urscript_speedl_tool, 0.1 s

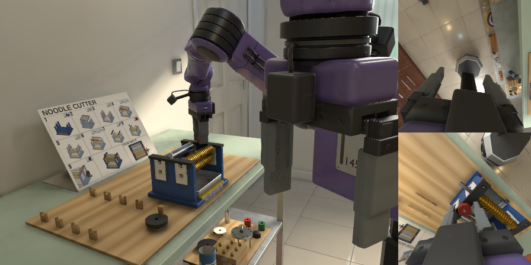R -7 298 1038, -1 100 0, 33 0 -94, 42. L 98 138 268, 0 100 0, -46 0 89, 94. Base. Camera 456, -1 26 97, 100 4 0

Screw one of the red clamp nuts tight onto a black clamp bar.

speedl(in_tool([0.000, 0.000, 0.000, 0.00, 0.00, 0.00]), a=5) # right
rq_move(141) # right
speedl(in_tool([0.000, 0.000, 0.000, 0.00, 0.00, 0.00]), a=5) # left
rq_move(0) # left
set_base([0.000, 0.000, 0.00])
